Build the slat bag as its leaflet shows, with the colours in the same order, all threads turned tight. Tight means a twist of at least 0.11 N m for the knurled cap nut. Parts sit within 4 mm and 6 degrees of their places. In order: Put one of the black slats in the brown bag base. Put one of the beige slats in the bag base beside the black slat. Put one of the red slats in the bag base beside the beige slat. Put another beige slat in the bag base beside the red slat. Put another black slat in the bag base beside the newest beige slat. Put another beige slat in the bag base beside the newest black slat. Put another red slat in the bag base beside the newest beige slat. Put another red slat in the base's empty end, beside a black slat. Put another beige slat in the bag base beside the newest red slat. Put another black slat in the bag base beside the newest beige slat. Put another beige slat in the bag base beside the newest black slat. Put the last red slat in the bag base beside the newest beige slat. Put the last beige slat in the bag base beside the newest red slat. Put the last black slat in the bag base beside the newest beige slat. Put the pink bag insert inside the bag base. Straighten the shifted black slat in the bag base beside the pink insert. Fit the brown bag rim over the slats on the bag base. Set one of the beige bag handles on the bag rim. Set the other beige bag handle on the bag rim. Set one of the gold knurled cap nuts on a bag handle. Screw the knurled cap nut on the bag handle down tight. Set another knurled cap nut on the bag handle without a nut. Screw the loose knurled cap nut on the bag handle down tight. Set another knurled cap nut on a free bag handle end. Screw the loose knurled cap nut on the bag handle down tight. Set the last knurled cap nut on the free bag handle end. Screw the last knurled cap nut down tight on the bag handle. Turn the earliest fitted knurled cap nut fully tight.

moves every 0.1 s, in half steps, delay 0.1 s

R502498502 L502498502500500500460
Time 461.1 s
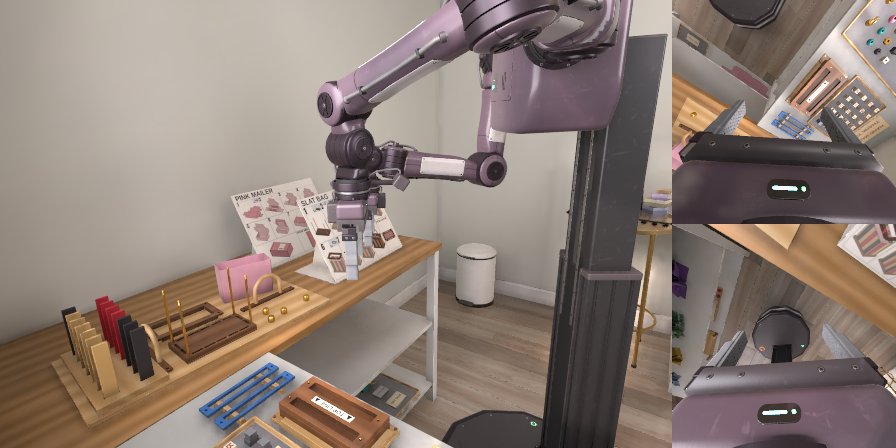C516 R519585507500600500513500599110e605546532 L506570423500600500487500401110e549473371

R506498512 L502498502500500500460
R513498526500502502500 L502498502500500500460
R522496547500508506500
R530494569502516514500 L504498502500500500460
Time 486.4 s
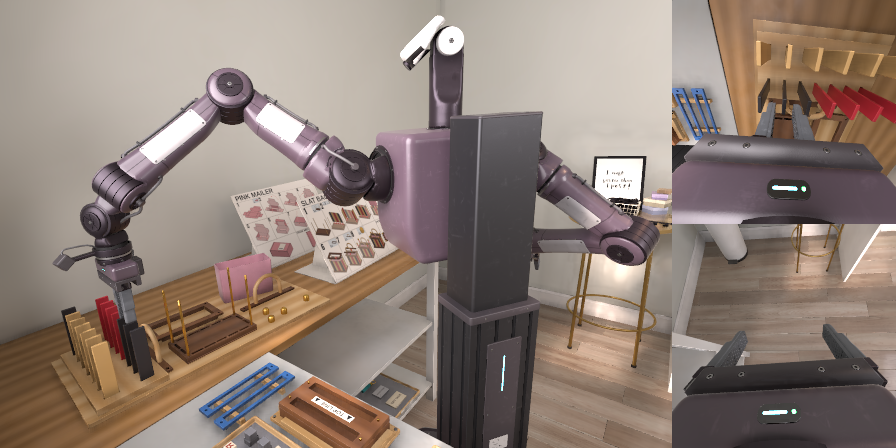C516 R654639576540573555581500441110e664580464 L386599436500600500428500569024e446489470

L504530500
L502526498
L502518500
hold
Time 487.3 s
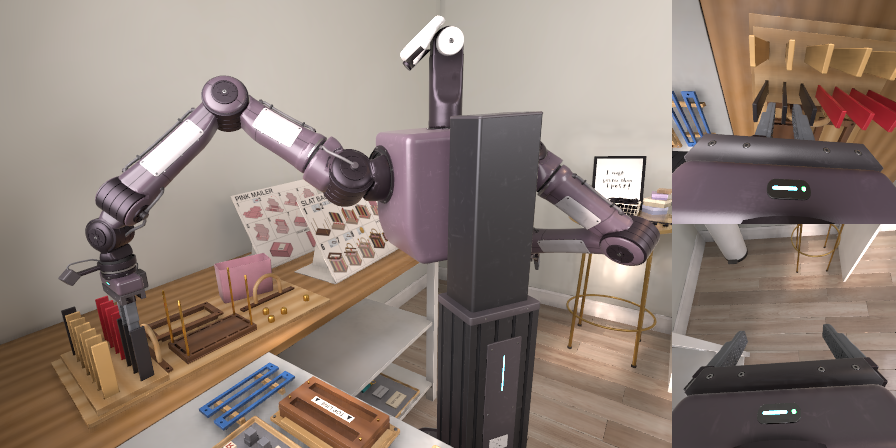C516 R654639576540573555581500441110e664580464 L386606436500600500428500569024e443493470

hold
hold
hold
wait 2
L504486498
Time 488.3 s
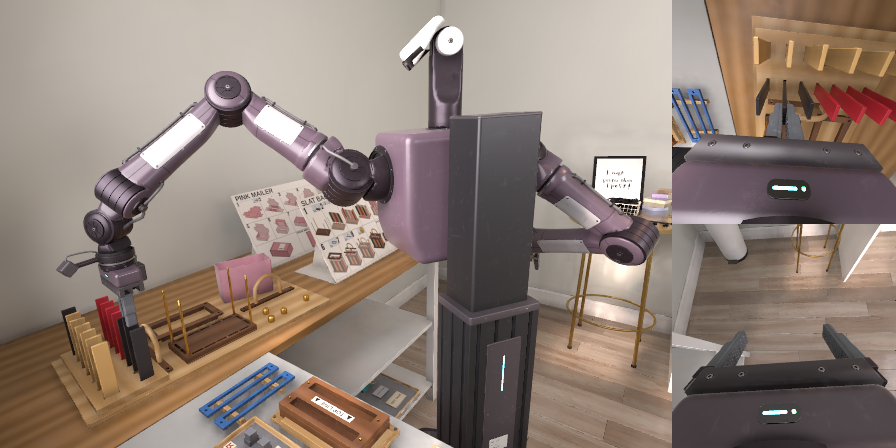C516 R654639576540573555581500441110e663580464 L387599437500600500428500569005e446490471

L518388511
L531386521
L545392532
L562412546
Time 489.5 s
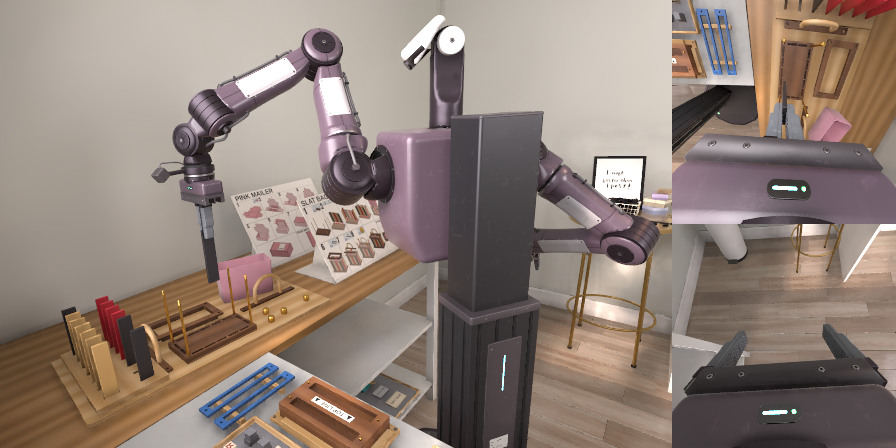C516 R654639576540573555581500441110e664580464 L424565465499600499428500569005e494469496

L535606525e473526531
L521600513e455526522
L510584506
L504560502
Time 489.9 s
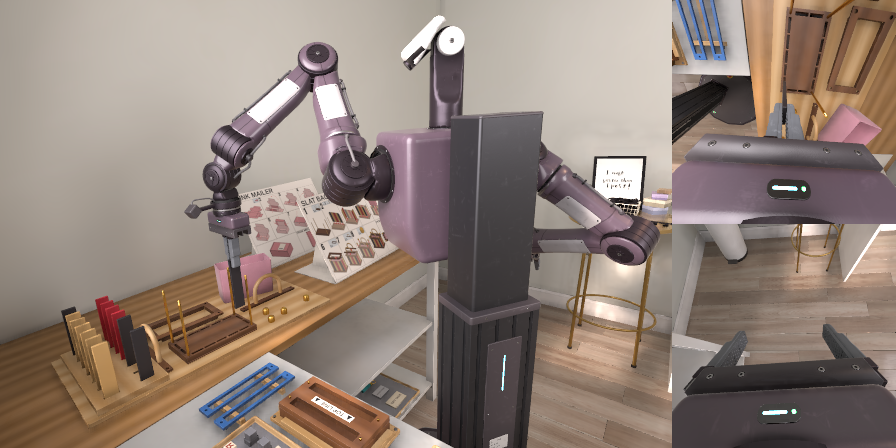C516 R654639576540573555581500441110e664580464 L434589474500600499428501569005e490475504

L502538500
L500520498
L500508498
L500502498
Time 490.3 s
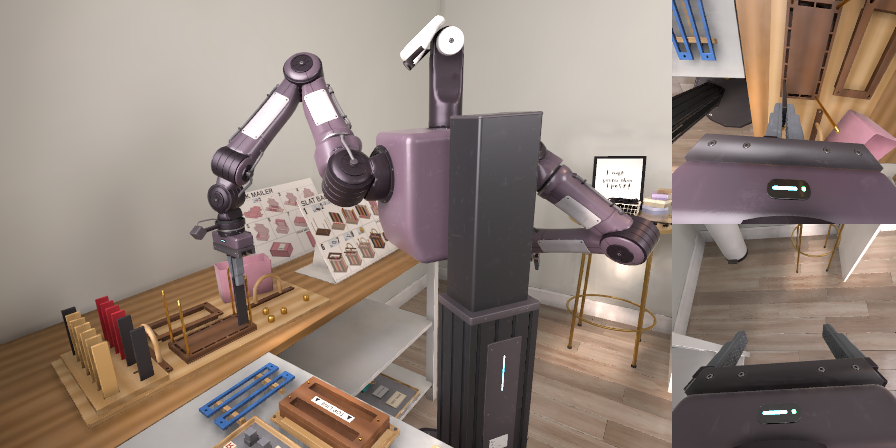C516 R654639576540573555581500441110e664580464 L435599474500600500428500569005e483479506

hold
hold
hold
hold
L500500498
hold
hold
L500500498
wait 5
L502504500
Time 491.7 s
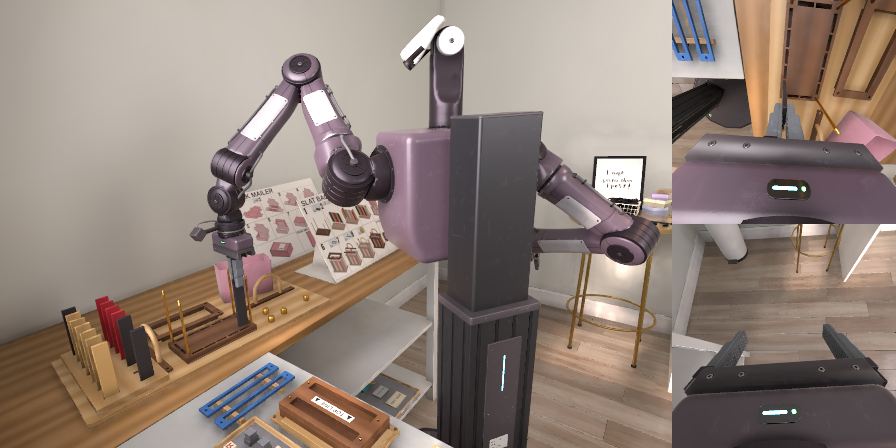C516 R654639576540573555581500441110e664580464 L435599474500600500428500569005e482480506

L504510502
L504512502
L500510500
L500512498
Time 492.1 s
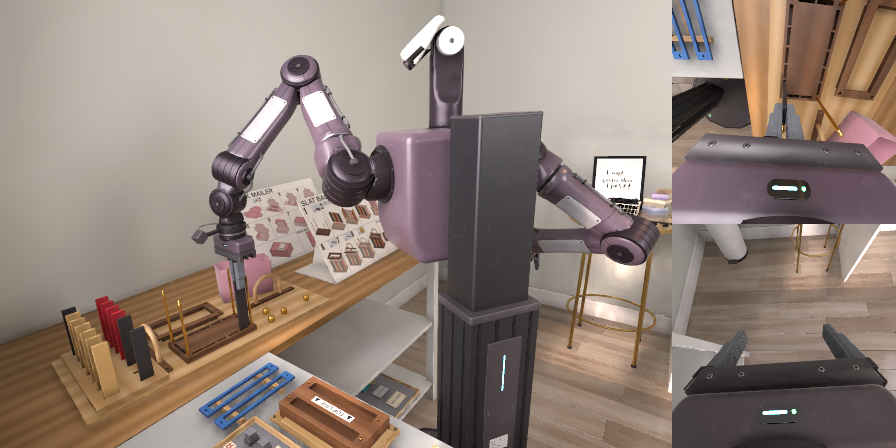C516 R654639576540573555581500441110e664580464 L435601475500600500428500569005e481480507

L500514498
L500514498
L500512498
hold
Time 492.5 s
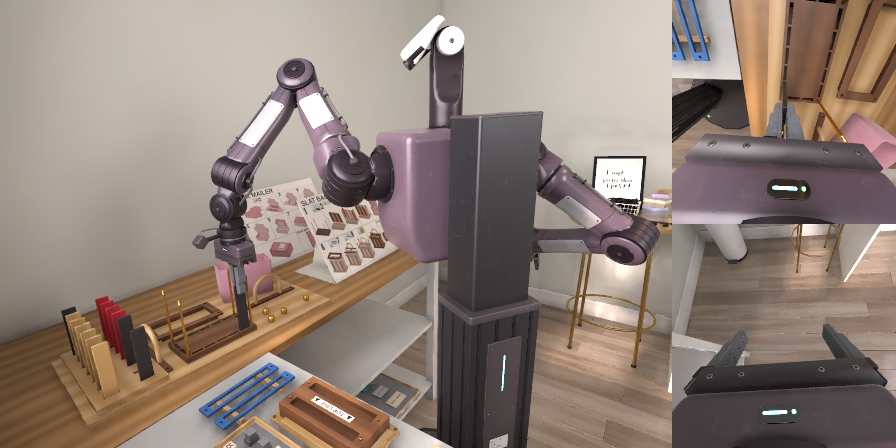C516 R654639576540573555581500441110e664580464 L435604474500600500428500569005e479482507

hold
L502502498500502500510
L502502498500502500507
hold
hold
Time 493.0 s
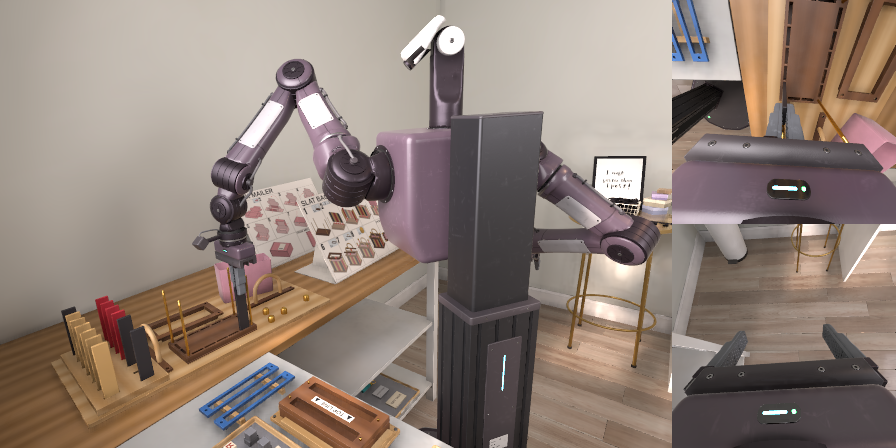C516 R654639576540573555581500441110e664580464 L435605474500600500428500570005e478482507

hold
hold
L500496498
L500482498
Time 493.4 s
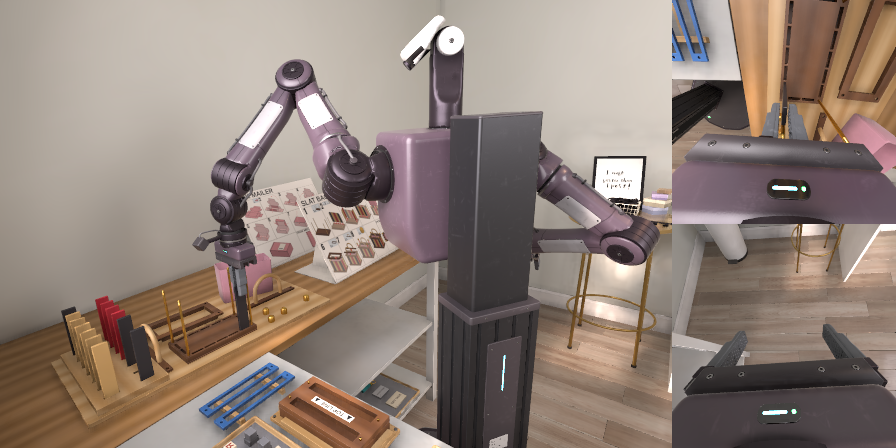C516 R654639576540573555581500441110e664580464 L435605474500600500428500570012e478482507

L500468500500500500512
L500456498
L498450494
L483456483e511480480
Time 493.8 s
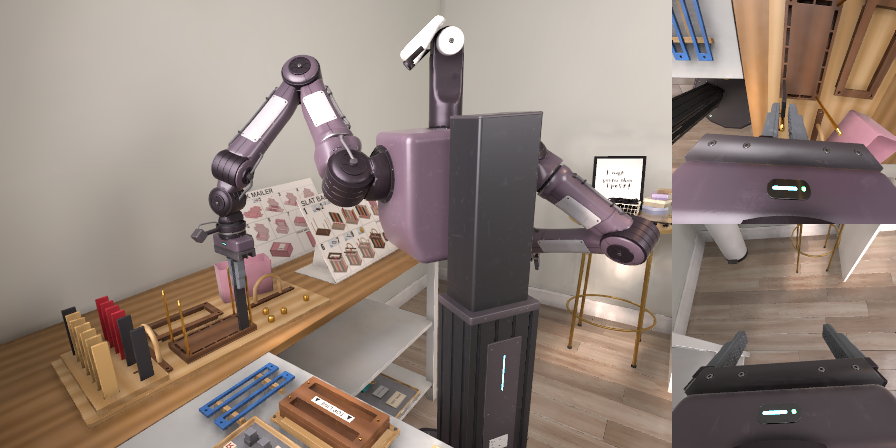C516 R654639576540573555581500441110e664580464 L435599474500600499428500570012e483480507

L465470467
L440480450
L424486437
L415490427
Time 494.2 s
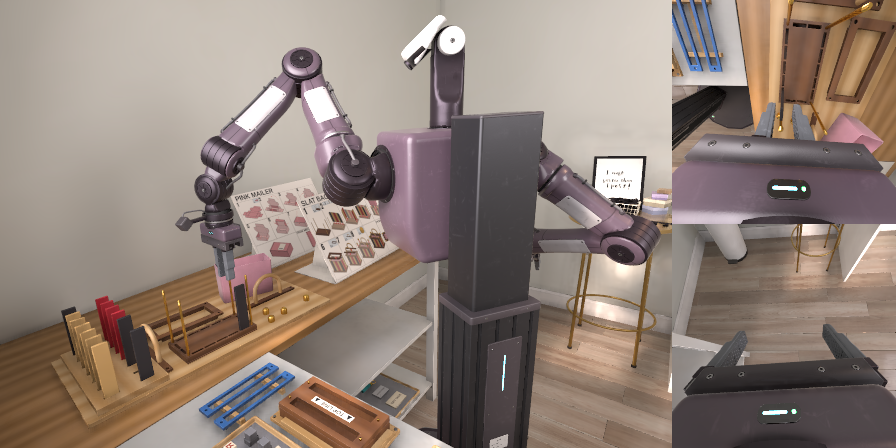C516 R654639576540573555581500441110e664580464 L428591468500600499428500570024e480477502

L411492423
L411496423
L411498423
L411500423500498502500
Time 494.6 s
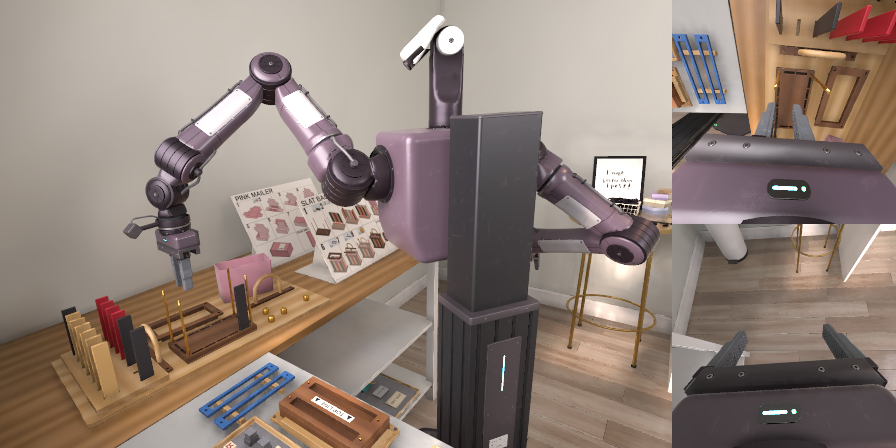C516 R654639576540573555581500441110e663580464 L408590452500600500428501570024e462480490

L413502423
L413504425
L415508427
L426514437
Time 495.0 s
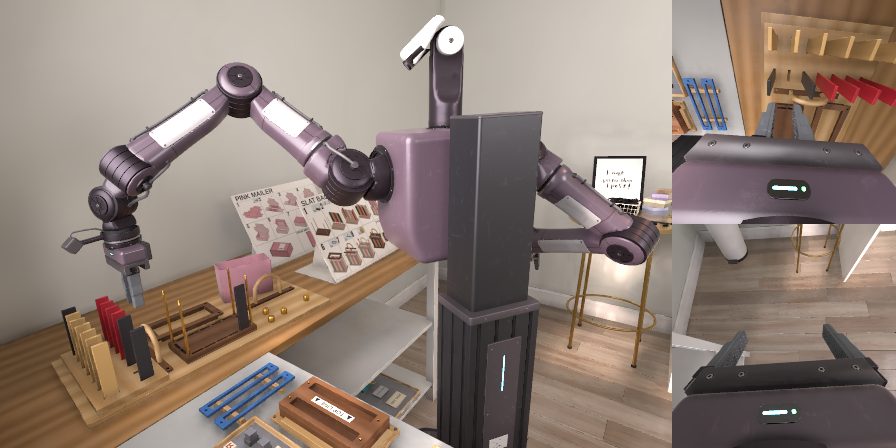C516 R654639576540573555581500441110e663580464 L389591436500600500428500569024e448487473

L440518448
L461518467
L481518483
L494512494
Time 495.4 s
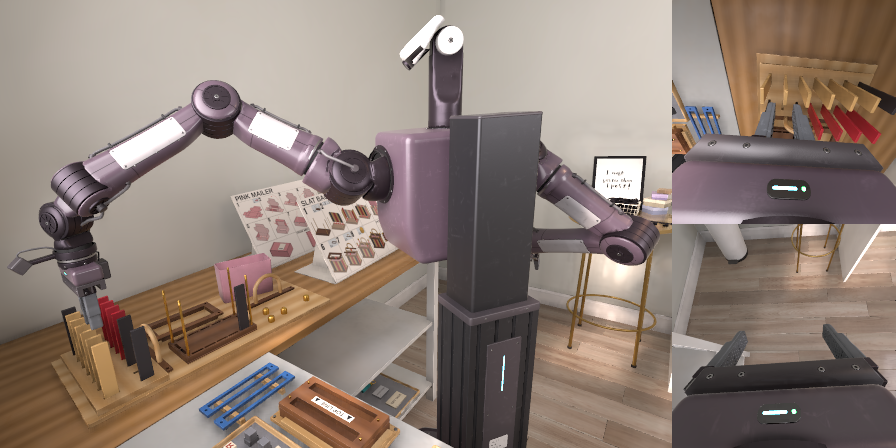C516 R654639575540573555581500441110e663580464 L375595424500600500428500569024e440496459

L500506498
L502502498
hold
hold
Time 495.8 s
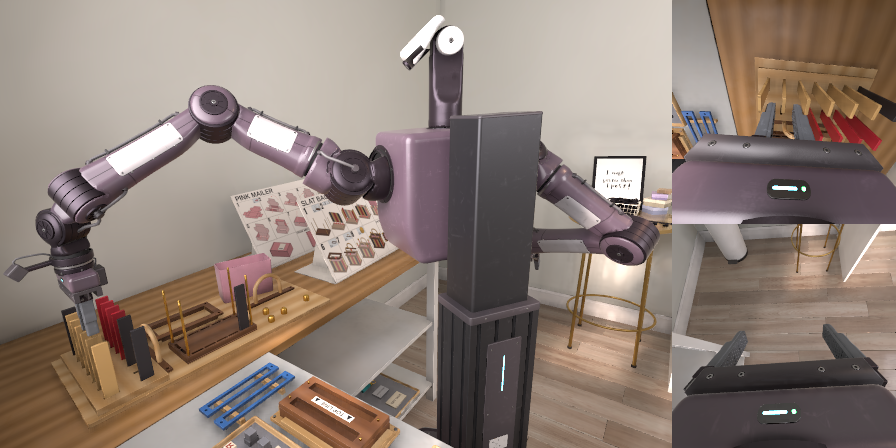C516 R654639576540573555581500441110e663580464 L374597424500600500428500569024e439498458

hold
L502498500
hold
L504498500
hold
hold
L502498500
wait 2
L504508500
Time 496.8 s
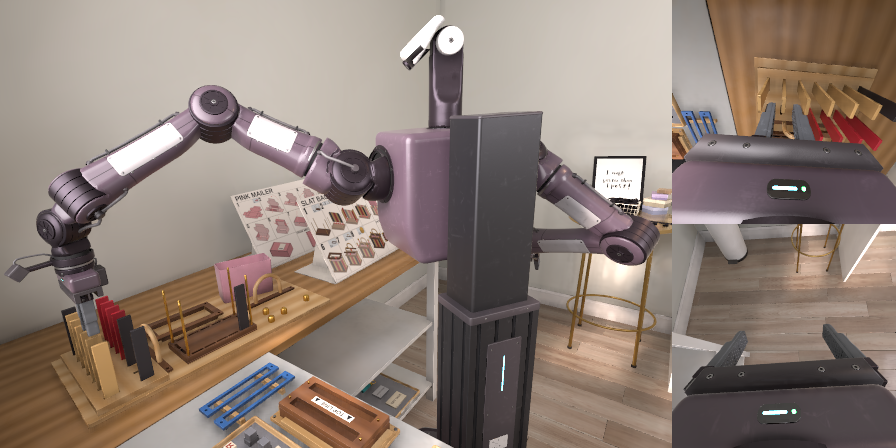C516 R654639576540573555581500441110e663580464 L374597424500600500428500569024e439498459

L504518500
L504528500
L502530500
L502526498
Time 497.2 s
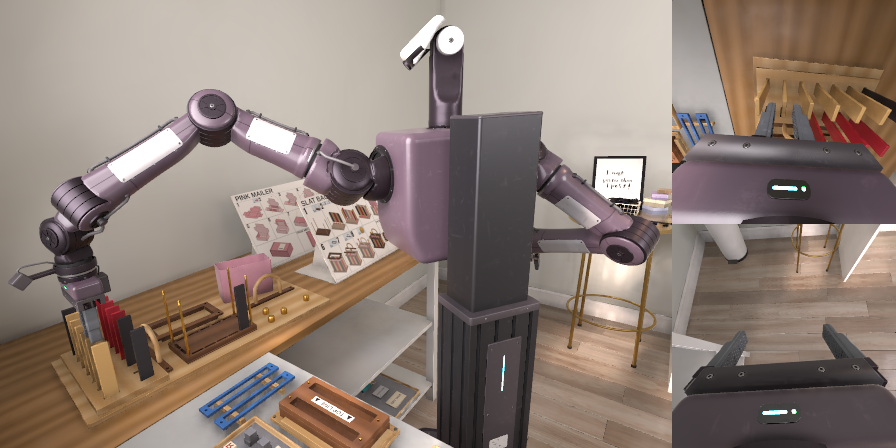C516 R654639576540573555581500441110e663580464 L374602424500600500428500569024e438500459

L502516498
L502506500
hold
hold
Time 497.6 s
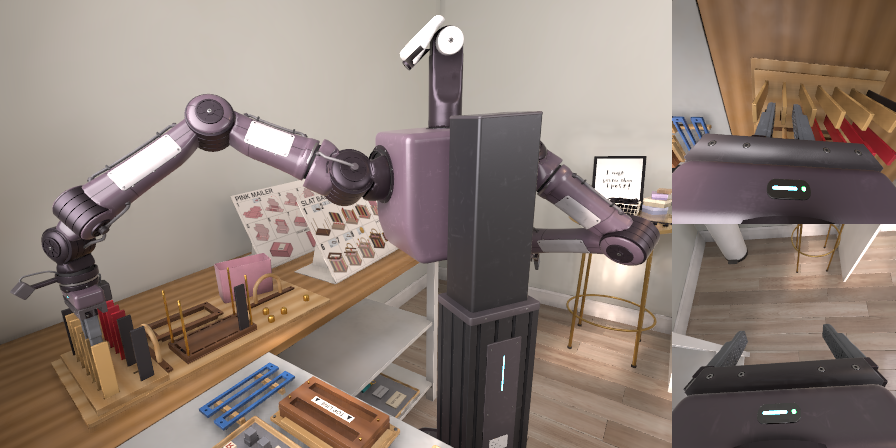C516 R654639576540573555581500441110e663580464 L374606424500600500428500569024e437502458

L502498498502500500476
hold
L502498498500500500500
hold
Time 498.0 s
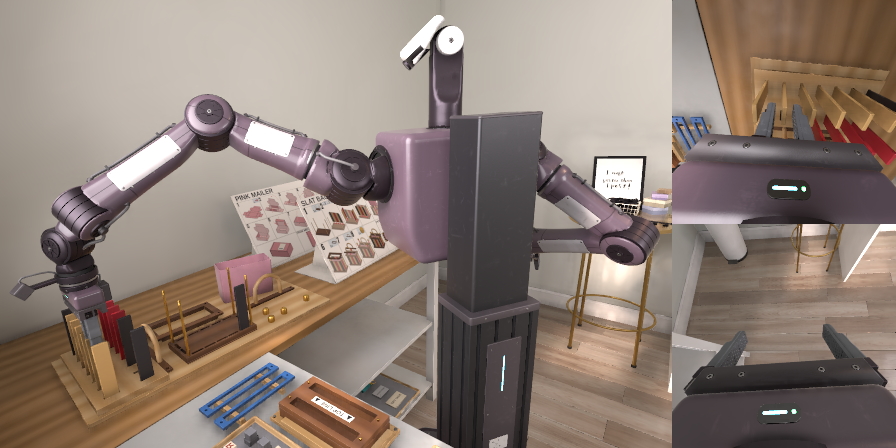C516 R654639576540573555581500441110e663580464 L374606424500600500428500569024e437502458

hold
hold
hold
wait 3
L502486500
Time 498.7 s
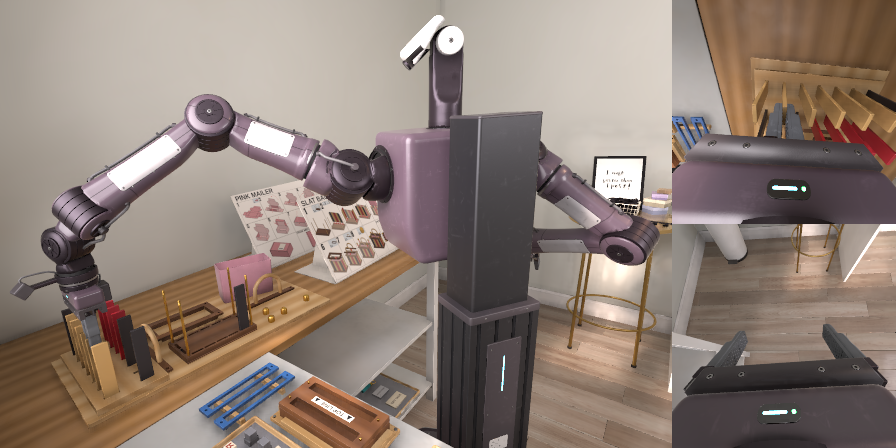C516 R654639576540573555581500441110e663580464 L374606424500600500428500569005e437502458

L504472500
L504450500
L506432500
L510410506
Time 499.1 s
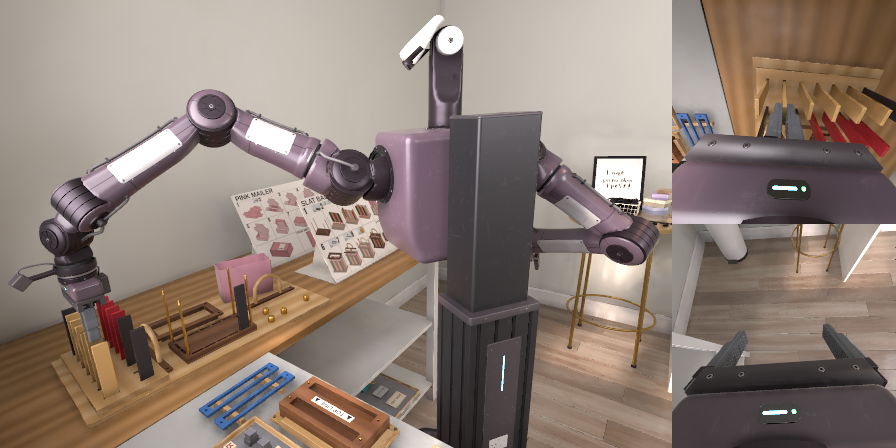C516 R654639576540573555581500441110e663580464 L374600424500600500428500569005e439499459

L518396511
L529390521
L543394530
L560410544
